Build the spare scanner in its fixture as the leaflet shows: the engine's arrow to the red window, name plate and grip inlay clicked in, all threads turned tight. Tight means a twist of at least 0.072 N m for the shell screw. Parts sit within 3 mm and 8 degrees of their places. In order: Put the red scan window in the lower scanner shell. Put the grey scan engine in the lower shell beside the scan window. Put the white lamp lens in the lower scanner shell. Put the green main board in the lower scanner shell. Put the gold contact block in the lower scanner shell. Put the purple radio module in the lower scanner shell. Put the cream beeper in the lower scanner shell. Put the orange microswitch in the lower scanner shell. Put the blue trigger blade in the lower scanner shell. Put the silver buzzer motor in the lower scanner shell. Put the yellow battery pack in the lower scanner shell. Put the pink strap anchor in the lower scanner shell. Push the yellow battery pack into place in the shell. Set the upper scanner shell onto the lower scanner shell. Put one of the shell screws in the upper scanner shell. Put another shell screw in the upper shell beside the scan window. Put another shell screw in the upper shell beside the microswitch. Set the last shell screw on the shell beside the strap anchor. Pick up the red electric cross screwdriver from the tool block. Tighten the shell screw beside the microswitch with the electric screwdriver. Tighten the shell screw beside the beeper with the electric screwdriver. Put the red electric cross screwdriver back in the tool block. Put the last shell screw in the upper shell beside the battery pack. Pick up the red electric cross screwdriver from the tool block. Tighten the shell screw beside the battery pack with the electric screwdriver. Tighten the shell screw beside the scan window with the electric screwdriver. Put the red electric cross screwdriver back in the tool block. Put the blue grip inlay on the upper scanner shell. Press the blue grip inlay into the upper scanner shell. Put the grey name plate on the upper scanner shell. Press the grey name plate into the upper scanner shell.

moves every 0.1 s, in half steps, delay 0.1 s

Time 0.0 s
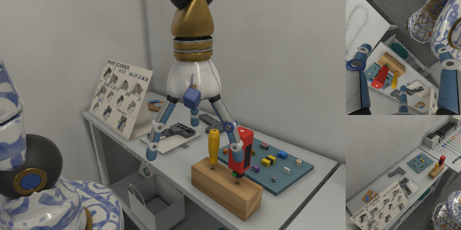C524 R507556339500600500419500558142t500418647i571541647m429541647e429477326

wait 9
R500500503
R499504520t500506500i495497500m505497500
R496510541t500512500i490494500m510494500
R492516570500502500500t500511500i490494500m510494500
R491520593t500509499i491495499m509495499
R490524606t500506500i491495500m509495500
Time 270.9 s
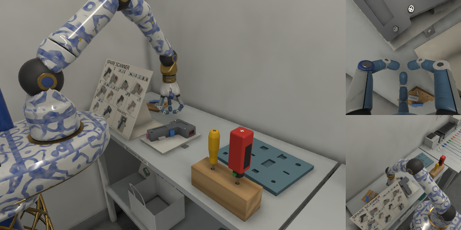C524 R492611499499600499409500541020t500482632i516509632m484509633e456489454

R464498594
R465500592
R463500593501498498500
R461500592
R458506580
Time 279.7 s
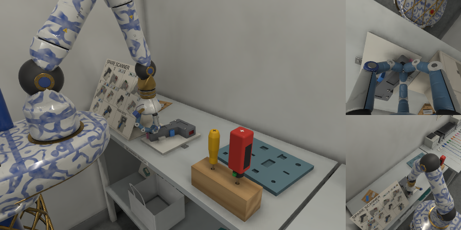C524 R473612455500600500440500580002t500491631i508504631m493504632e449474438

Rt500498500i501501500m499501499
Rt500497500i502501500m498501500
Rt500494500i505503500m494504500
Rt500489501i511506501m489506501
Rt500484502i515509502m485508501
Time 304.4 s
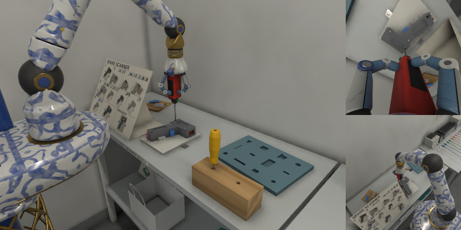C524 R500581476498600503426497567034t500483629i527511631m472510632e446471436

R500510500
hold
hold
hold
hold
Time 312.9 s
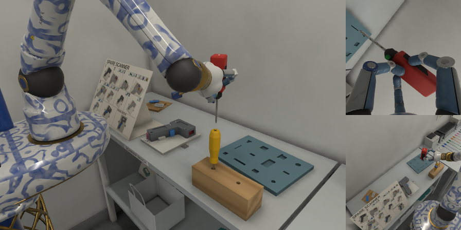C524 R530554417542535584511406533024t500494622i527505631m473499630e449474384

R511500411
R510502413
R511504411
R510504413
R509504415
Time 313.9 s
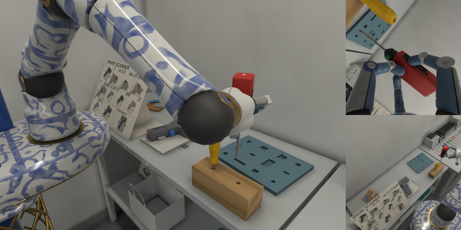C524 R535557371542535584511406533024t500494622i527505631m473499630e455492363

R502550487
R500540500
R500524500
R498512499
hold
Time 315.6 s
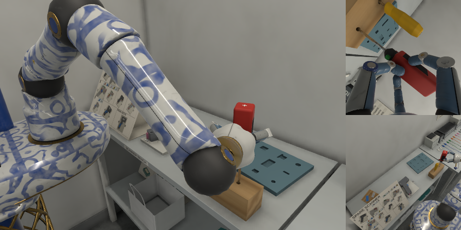C524 R536575369542533585509406532024t500494622i527505631m473499630e460505356

R500504500
hold
hold
hold
R500510500
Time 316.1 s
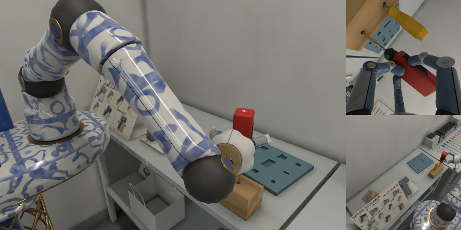C524 R536576369542533585509406532024t500494622i526505631m473499630e460505356

R500524500
R500540500
R498548499
R498542499
R500530500
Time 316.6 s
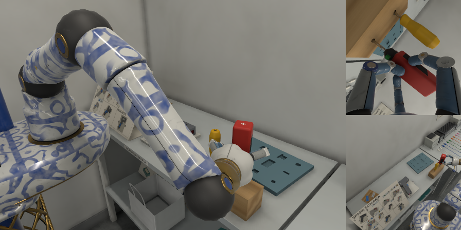C524 R536587369542533585509406532024t500494622i526505631m473499630e462513354

R500512500
R500502500
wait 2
R498500499t500497504i476492484m525498486
R497500496t500483516i489499500m513504501
R496498494t500465523i511511513m492516514
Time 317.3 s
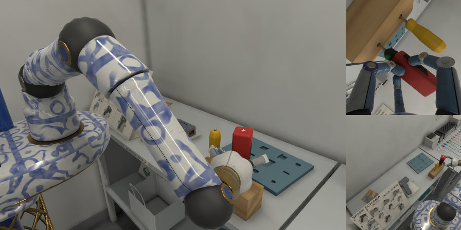C524 R536589369542533585509406532025t500493623i526504632m473498630e463514354

R496498491t500461522i519521513m480523515
R495500488t500461511i523522510m476527511
R491498482i514514504m485517504
R483492467t500493500i504505501m495508501
R475480456499498502500t500502500m500501500
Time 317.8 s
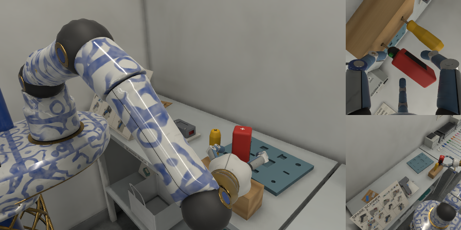C524 R534589366542533585509406532091t500446647i547526647m454526647e462515353

R465448458492492507500t500502500m501499500
R460420469484484514500
R459410493478478518500
R462414514472472520500
R464432536467466522500e512432566
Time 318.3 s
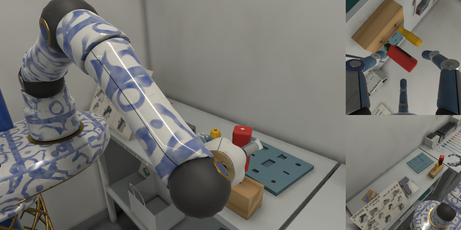C524 R525574357530545584514411543090t500447647i546527647m454527646e458504355

R469452554465462521500
R471470568462458519500
R471482577459456515500
R470492583459456511500
R471500586459454506500
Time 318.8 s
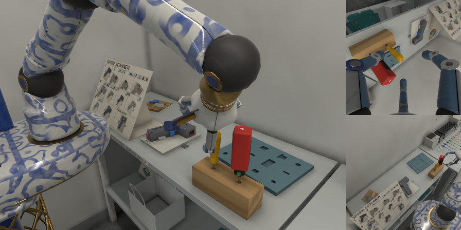C524 R515562371493574567507433574090t500447647i546527647m454527646e459486375

R468506587460452505500
R465508588462452501500
R466512586466452496500
R463514582468452493500
R462516581471452490500
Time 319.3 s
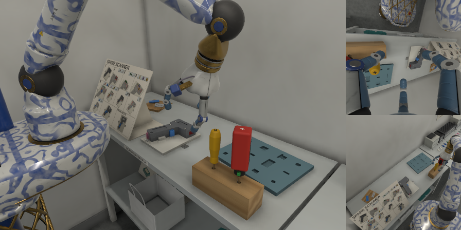C524 R505565392471591530472462588090t500447647i546527647m454527646e454473398

R461518579475452488500
R459522578479448485500
R457526577484448483500
R456528574487448482500
R457530572489448481500
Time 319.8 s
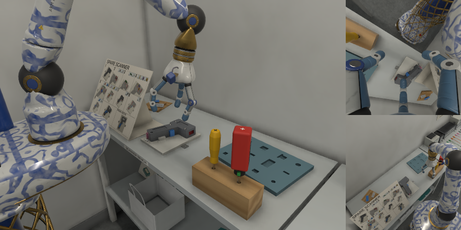C524 R495571413478597496430487571090t500447647i546527647m454527646e441465412

R455534572492446480500
R454538569496446482500
R457544564499446484500
R461550561503446486500
R463560555504448488500
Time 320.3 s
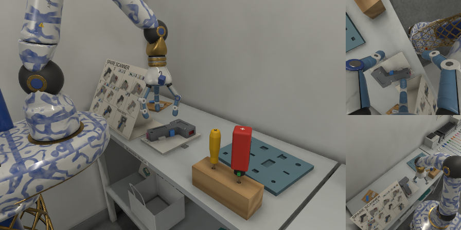C524 R484581432501599483404505527090t500447647i546527647m454527646e432461418

R467568548505450489500
R471578544508450493500
R476582539511454496500
R480576530510462498500
R485564521509470500500
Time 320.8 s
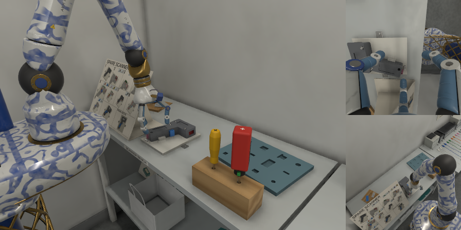C524 R476601445515599493403513479090t500447647i546527647m454527646e439466428

R492544512506480501500
R497526505503490499500
R499510502501496498500
hold
R501500498
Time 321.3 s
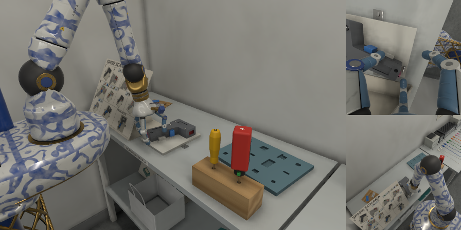C524 R473611449515599500408514463090t500447647i546527647m454527646e444471439

hold
hold
hold
R502512501
R503524504
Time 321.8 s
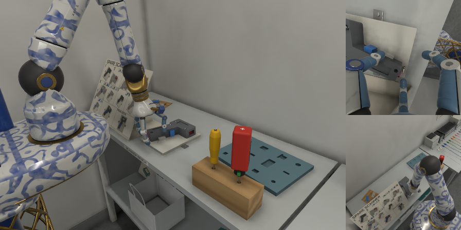C524 R473612449516599500408514464090t500447647i546527647m454527646e444472441

R504524504
R504516500
R504506496
R508502493
R510500489
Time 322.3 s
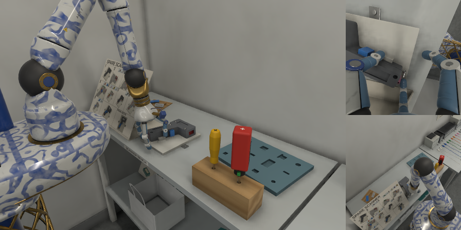C524 R474616449515599500408514464090t500447647i546527647m454527646e445476446

R511498487
R511498487
R510500489
R505500494
hold
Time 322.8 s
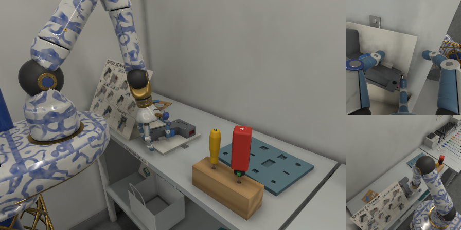C524 R477616446516599500408514464090t500447647i546527647m454527646e447476444

hold
hold
hold
R504494497
R507488495
R509490491
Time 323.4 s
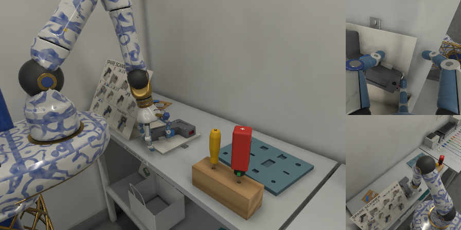C524 R477616446516599500408514464090t500447647i546527647m454527646e448475443

R509496491
R510500489
R511500487
R513500488
R513500488
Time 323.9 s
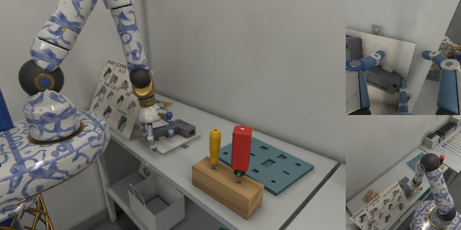C524 R480615443515599500408514463090t500447647i546527647m454527646e450474438

R513500491
R513498491
R513498491
R513500493
hold
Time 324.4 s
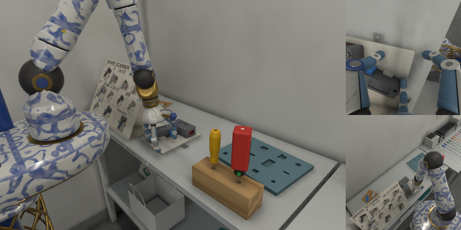C524 R483615440515599500408514463091t500447647i546527647m454527646e453475433

R503500499
hold
hold
hold
hold
hold
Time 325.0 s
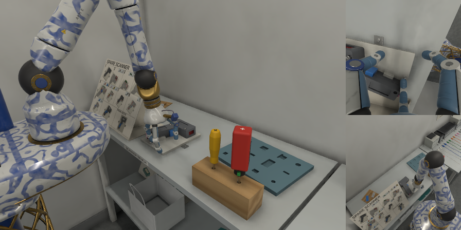C524 R484615440515599500408514463090t500447647i546527647m455527646e453475432

R495498502
R492498503
R495500502
R499504497
R506504492
R512500490
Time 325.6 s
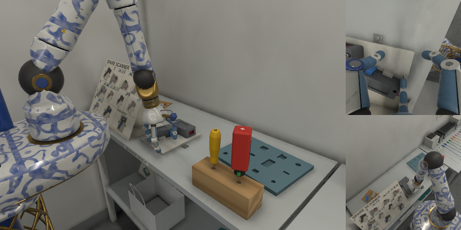C524 R483615440515599500408514464090t500447647i546527647m454526646e453475433

R514498489
R515498487
R515500487
R514500489
R514500489
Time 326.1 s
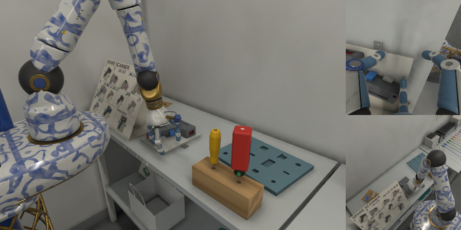C524 R487615437515599500408514463090t500447647i546527647m454526646e455475428

R513498488
R504484497
R494472508
R492480507
R496494503
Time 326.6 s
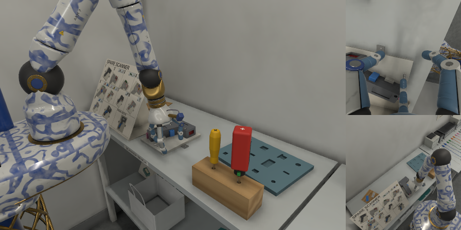C524 R488611436516599500408514463090t500447647i546527647m454526646e454473422

hold
hold
hold
R498510499
R498518499
